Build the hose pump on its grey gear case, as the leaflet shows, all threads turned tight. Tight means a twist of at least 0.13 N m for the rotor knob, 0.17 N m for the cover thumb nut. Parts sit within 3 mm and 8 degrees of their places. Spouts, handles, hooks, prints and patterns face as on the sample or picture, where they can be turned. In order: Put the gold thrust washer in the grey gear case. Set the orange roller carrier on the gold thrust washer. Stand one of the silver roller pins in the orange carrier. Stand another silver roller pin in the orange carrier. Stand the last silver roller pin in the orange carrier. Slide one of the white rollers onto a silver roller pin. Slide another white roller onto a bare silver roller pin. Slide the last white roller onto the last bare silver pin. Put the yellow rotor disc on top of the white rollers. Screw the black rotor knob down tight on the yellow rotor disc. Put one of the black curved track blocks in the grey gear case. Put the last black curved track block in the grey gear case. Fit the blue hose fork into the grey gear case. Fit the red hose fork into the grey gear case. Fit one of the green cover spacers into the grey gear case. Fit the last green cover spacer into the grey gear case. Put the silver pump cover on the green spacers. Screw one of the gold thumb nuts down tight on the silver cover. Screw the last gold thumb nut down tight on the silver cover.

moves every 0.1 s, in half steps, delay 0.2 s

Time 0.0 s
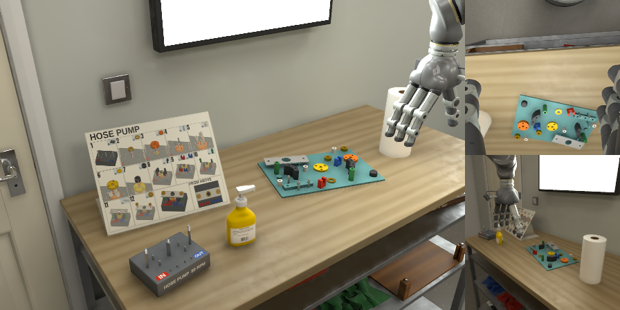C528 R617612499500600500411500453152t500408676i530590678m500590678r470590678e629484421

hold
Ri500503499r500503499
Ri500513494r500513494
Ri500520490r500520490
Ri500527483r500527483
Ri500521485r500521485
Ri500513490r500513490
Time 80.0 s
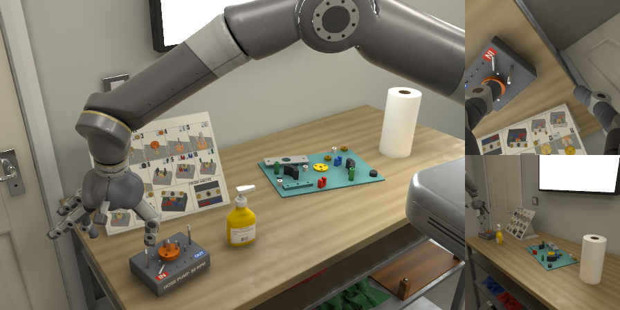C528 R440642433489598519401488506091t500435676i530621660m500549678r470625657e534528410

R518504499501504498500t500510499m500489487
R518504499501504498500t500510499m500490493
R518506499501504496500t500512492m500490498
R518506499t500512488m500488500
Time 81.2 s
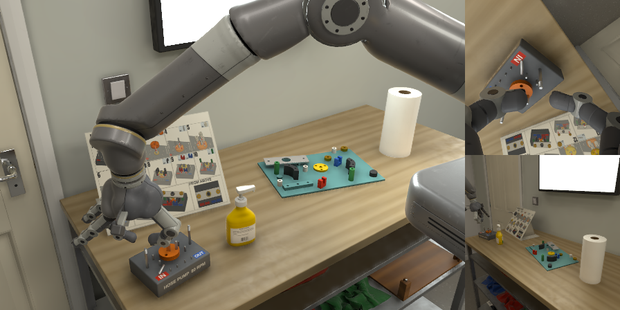C528 R451646432497598522401494514024t500471657i530621660m500518660r470625657e535525406

R514510498501504498500t500505500
R513510501501502498500t500500499m500499499
R513510501501502496500t500501499i500502498m500496498r500497503
R512510499t500503500i500504497m500499500r500500501
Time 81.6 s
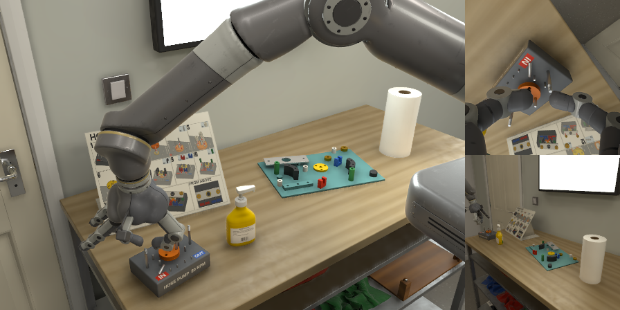C528 R455648432499597523401496516018t500477658i530621660m500518660r470625657e536525405

R510510499501502498500t500502500i500503497m500498500r500499501
R510510499t500502500i500504497m500502501r500501499
R508512500499502498500
R506512498499504498500t500501500
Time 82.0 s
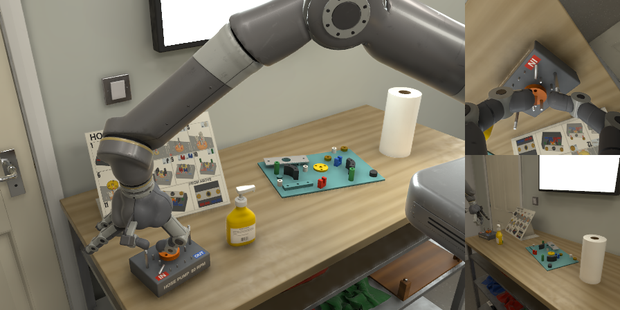C528 R457650431502597524402498517014t500479658i530623658m500516660r470623658e535526404

R506512498
R506510498
R504510501501500498500
R502510499501502498500
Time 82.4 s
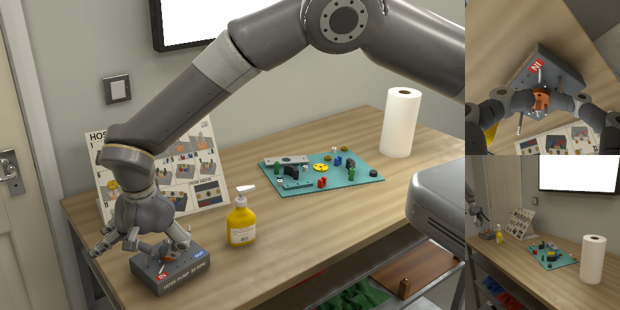C528 R458653431503597523402499519015t500479658i530624658m500517660r470623659e535527404

R500510500
R500510500
R500508500
R500508500
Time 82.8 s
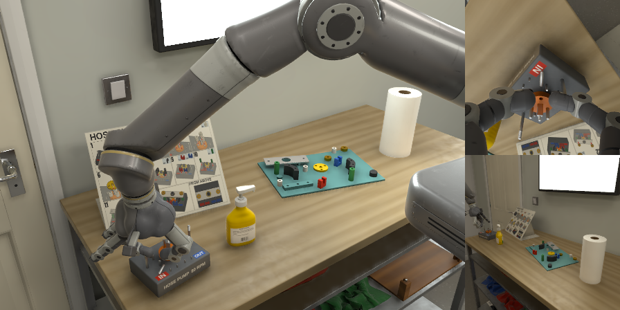C528 R459655431505597524402500520015t500480658i530624658m500517660r470623659e534529404

R500508500
R500506500
R500506500
R502506499
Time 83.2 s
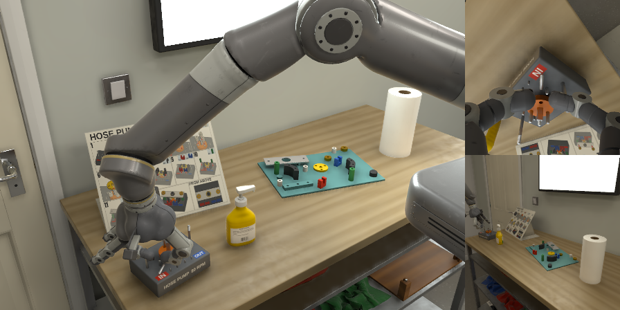C528 R459657431505597524402500520015t500480658i530624658m500517660r470623659e533530404

R502506499
R500504500
hold
hold
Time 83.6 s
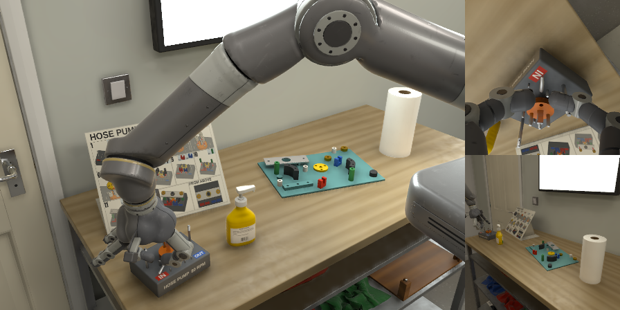C528 R459659431505597524402500520015t500480658i530624658m500517660r470623659e533531404

hold
R502512501
R501524502
R500528500
R500526500
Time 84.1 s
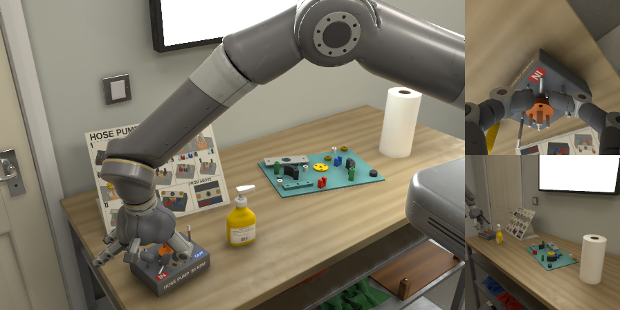C528 R459660431505597524402500520015t500480658i530624658m500517660r470623659e532532404

R502522499
R500516500
R500508500
hold
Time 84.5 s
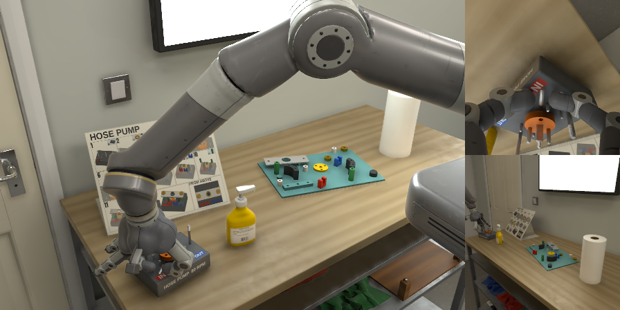C528 R459666431505597524402500520015t500480658i530624658m500517660r470623659e531536404

hold
hold
Rt500505500m500495500
hold
R499502502m500495500
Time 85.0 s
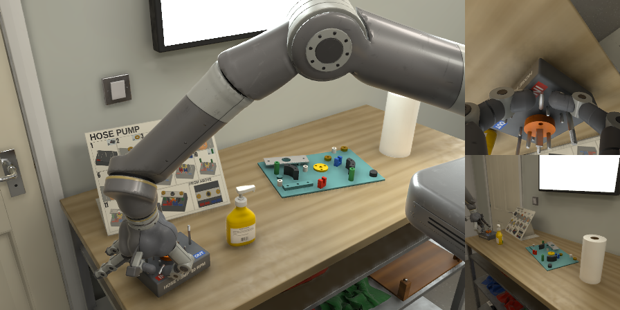C528 R459667431505597524402500520014t500480658i530624658m500517660r470623659e531536404

Rt500504500m500495500
R500500500m500495500
Rt500503500m500495500
Rt500504500
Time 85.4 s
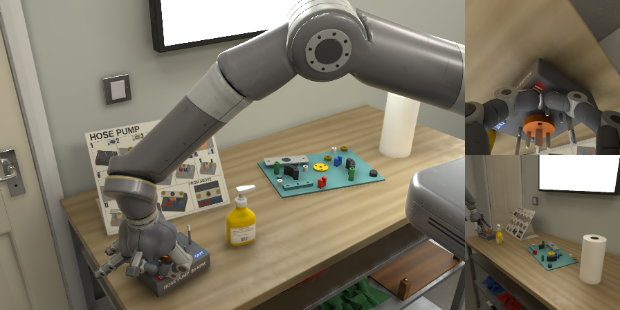C528 R459667431505597524402500520004t500485657i530624658m500512660r470623659e530536404

Rt500499500m500499499
Rt500501498i500499501m500496497r500499500
Rt500503497i500494505m500493495r500495504
Rt500503498i500491508m500494496r500492507
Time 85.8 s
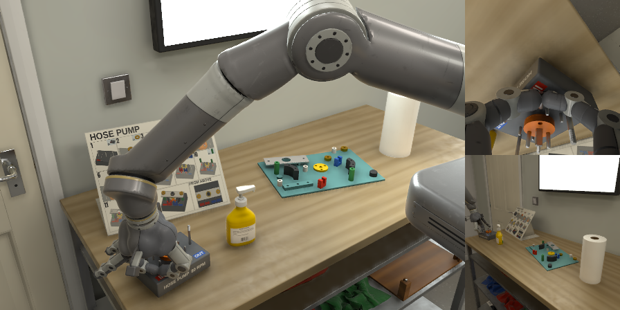C528 R459667431505597524402500520000t500487658i530624658m500509661r470623659e530536404

Ri500491507r500493505
Ri500492506r500495504
Ri500494504r500495503
Rr500494504
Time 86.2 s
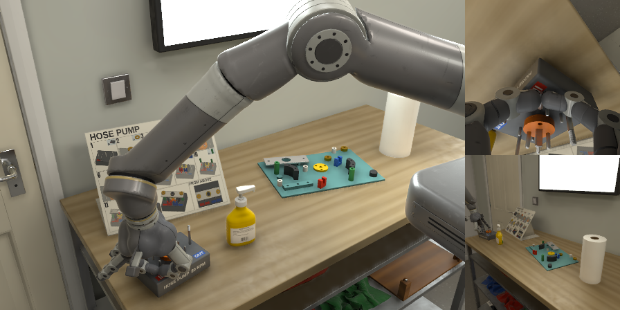C528 R459667431505597524402500520000t500486657i530615665m500509660r470613666e530536404

R500494500
R500480500i500502498r500495503
R500464500m500494497
R502452501500504500500t500502499i500506496m500496498r500499500e513472494
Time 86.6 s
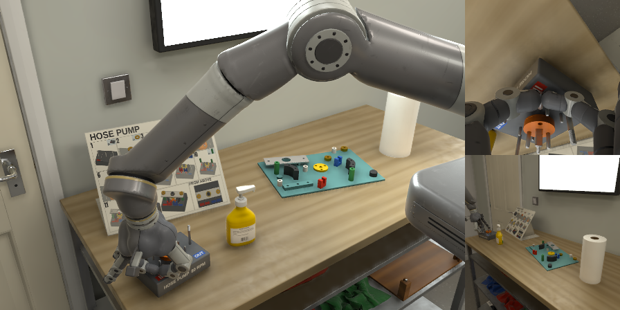C528 R459667431505597524402500520000t500486657i530605672m500509660r470607671e531536404

R505442503500508500500i500510494m500497499r500502499e513468494
R503430503500512500500i500511493r500502498e518462497
R509420510499516498500i500509494r500503498e521458501
R521414517499520498500
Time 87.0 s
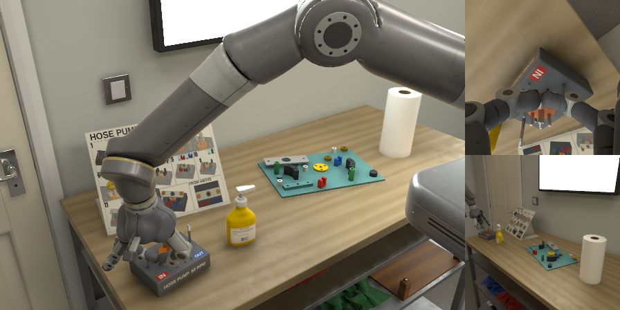C528 R459657431505597524403499523000t500486657i530606672m500509660r470605672e533530403

R535414528500524500500m500496498r500501499
R549420543500526500500i500499500r500498501
R560434554499528498500t500503499i500498502m500495497r500496502
R571452562499528498500t500503498i500494504m500494496r500493504
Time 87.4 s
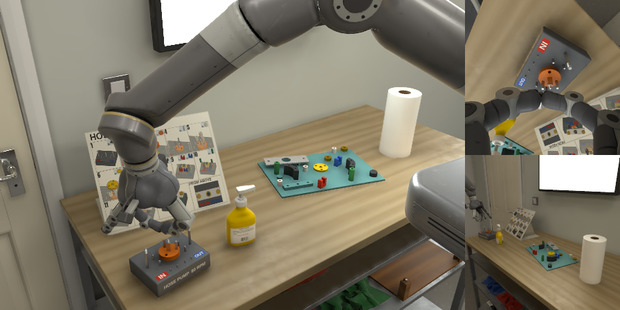C528 R463638435508597523407499537000t500486657i530614666m500509660r470607670e540518404

R578472566499528498500t500504498i500492505r500493504
R581486569499530498500r500493503
R581494571499530498500i500494503m500494497
R579498570499530498500t500502499i500496502m500496498r500499500
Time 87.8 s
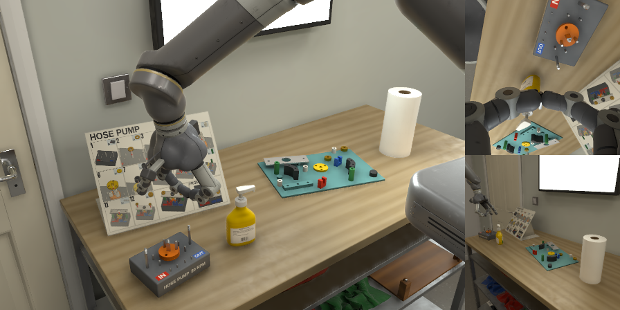C528 R479627447512597520417499556000t500486658i530608670m500509660r470601674e549506408

R581500569499532498500m500497498r500505498
R581500569499532498500i500502499r500508496
R581500569501532498500i500504497r500509496e516486521
R581500571501534498500i500505497r500507496e514488521
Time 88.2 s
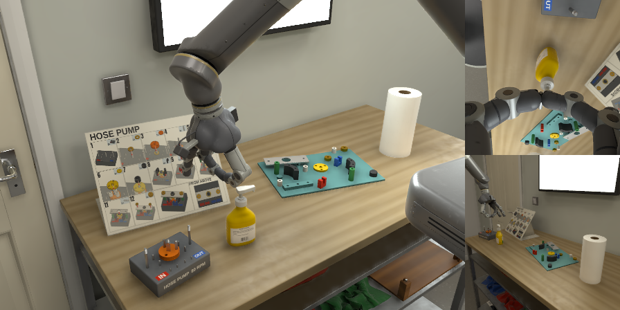C528 R497627462517597516433500574000t500486658i530603673m500509660r470598675e555500414

R581500569500534500500e516490529
R581500571500534500500r500502498
R583500571500534500500i500502499r500502499
R581500569500532500500
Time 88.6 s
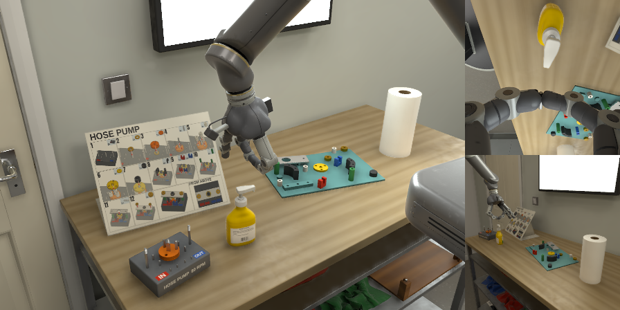C528 R515627477521597511453500588000t500486658i530607670m500509660r470607670e559497420

R575500565498530507500
R567498556495526518500
R561498550495524526500
R558498544495522528500
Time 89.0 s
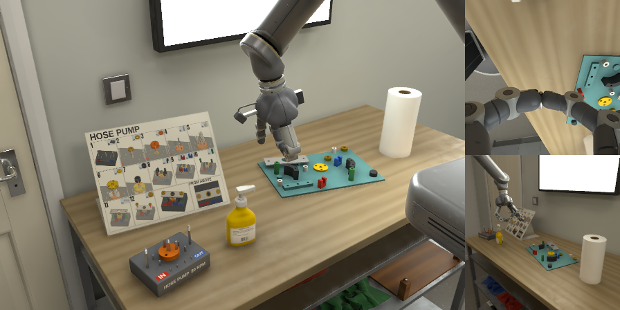C528 R533627492521598505477500597000t500486658i530609669m500509660r470609669e563495429

R555500543497522528500
R553500544498522530500
R556500545500522531500i500498501m500496498r500498501
R558498544502522531500t500503499i500497502m500495498r500497502
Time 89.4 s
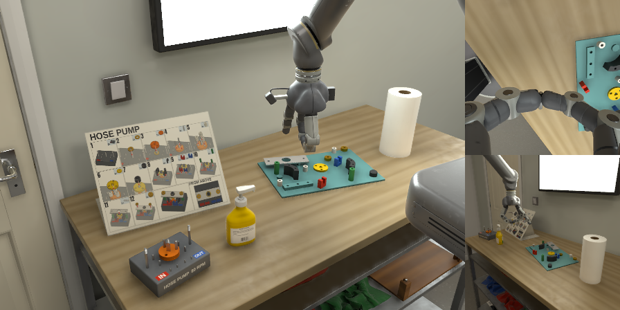C528 R546627502501600499494501600000t500486658i530609669m500509660r470609669e576489438

R560500544500516531500t500503498i500495503m500495497r500495503e553490535
R562500545501508533500t500504498i500493504m500494497r500494503e539500537
R563502549503504532500m500493496r500494503e532508543
R564502551503502532500i500494503r500494503e535512553
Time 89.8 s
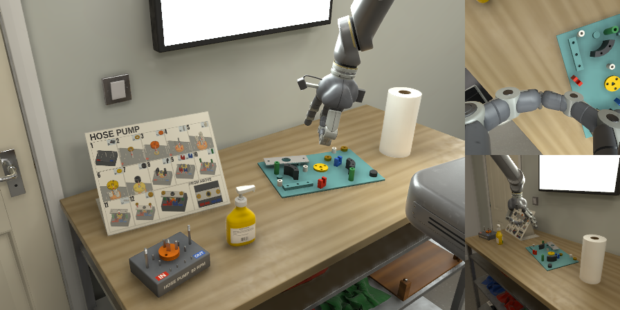C528 R558627512478597501509501600000t500486658i530607670m500508660r470606671e589486446

R564502551503500532500i500495502r500494503e544518563
R566502553503500534500i500495502r500494503e554524570
R568502554504500536500e560532575
R571506557504500536500i500497501
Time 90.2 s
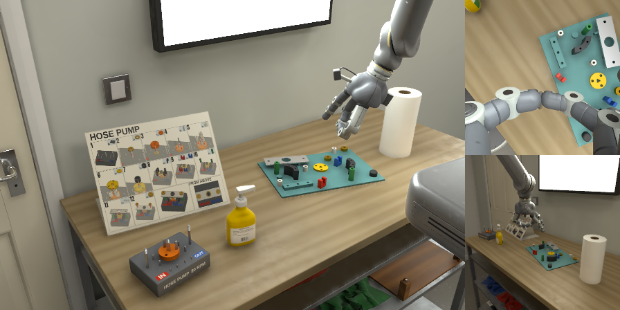C528 R572627522455589504511501599000t500486658i530599674m500508660r470599674e598489458

R574510561504500536500
R576520560504500538500
R576534558502500539500
R568552554502502537500
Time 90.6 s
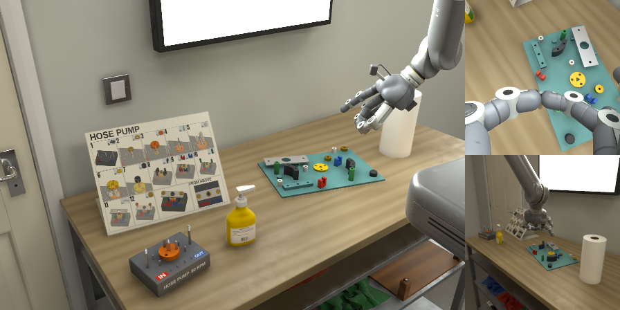C528 R587628535433574507511501599000t500486658i530595676m500508660r470595676e612498475

R561566548504502536500
R547580537503502534500
R534592526503502532500e600634548
R519592516503502528500e591632531
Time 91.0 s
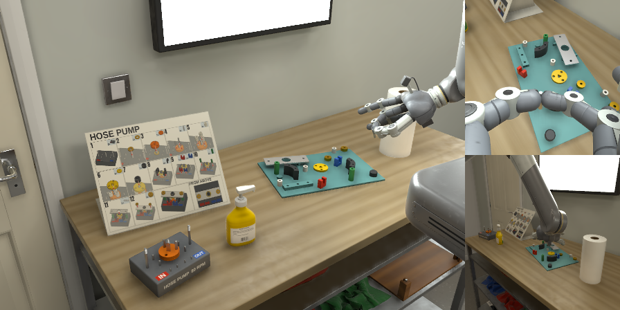C528 R602638547415552508510501599000t500486658i530594676m500508660r470595676e634520493

R510584508502502524500
R502568501501500518500
R498554501502502514500
R499532498502502508500m500494497
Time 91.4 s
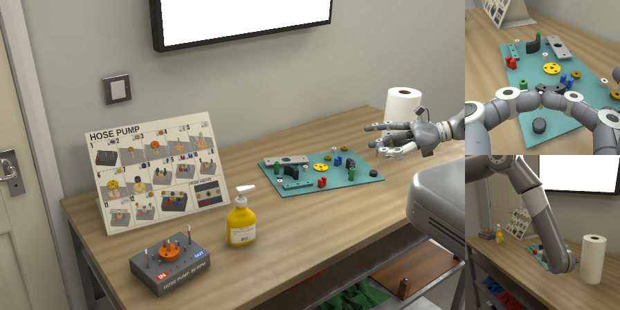C528 R608656551405531509510501599000t500486658i530594676m500508660r470595676e653549500

R499512498t500503498i500501500m500496498r500501499
Ri500505498r500505498
Rt500502499i500509496m500497499r500509496
Ri500510495r500510495
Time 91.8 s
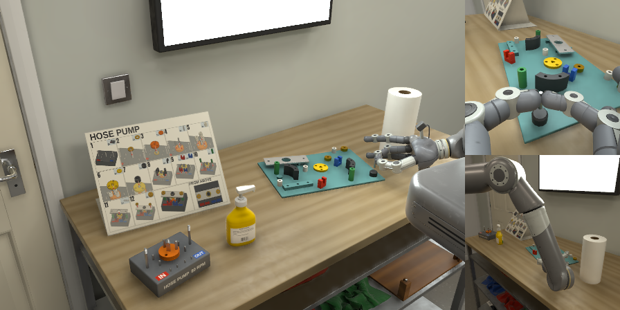C528 R608664551403524510511501599000t500486658i530595676m500508660r470595676e657560501

R500504500i500508496m500497498r500507495
R499508498i500506497r500505496
R499510498499500502500
R500510500
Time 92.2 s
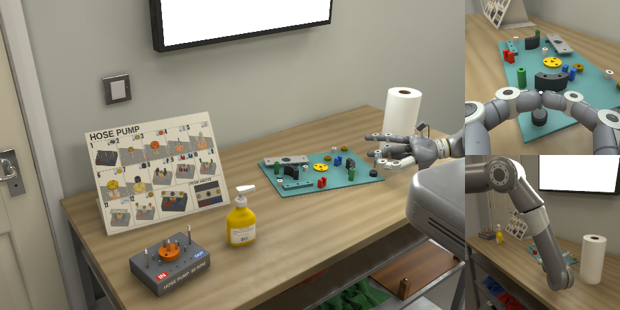C528 R607664551404525510511501599000t500486658i530605671m500508660r470605671e656560501

R500510500500500500500i500501499r500502499
R500506500
R500504500
hold
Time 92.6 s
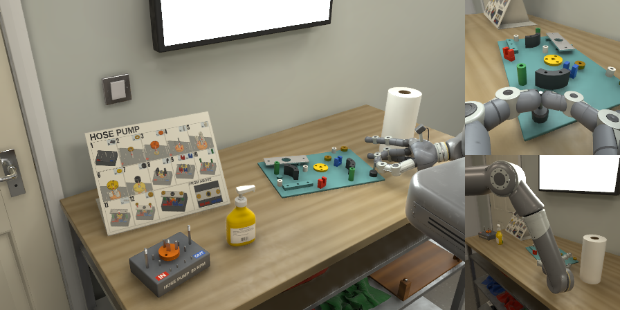C528 R607666551403524510511502599000t500486658i530609669m500508660r470608669e657563501

hold
hold
Rt500501499m500499499
Rt500499500m500501500
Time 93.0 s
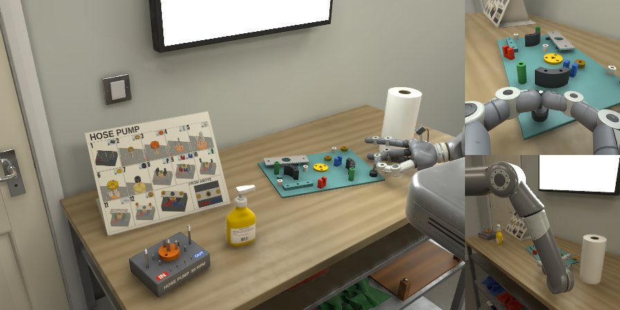C528 R607667551403524510511501599000t500486658i530609669m500508660r470609668e657563501

Rt500498500m500502500
Rt500496500m500503500
Rt500495500i500507495m500507500r500507495
Rt500497500i500511492r500511493
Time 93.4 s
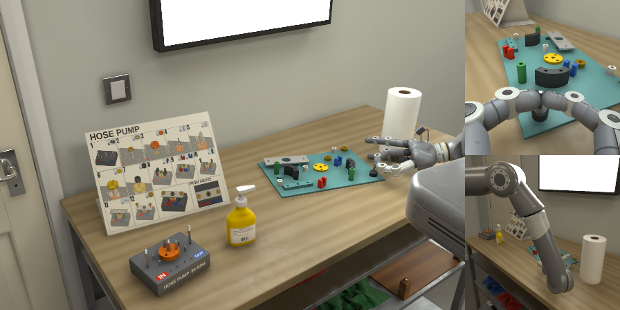C528 R607667551403524510511501599001t500485658i530609669m500509660r470609668e657563501

Ri500512491r500510493
Ri500508493m500502500r500508494
R500492500i500505496
R500482500r500505496
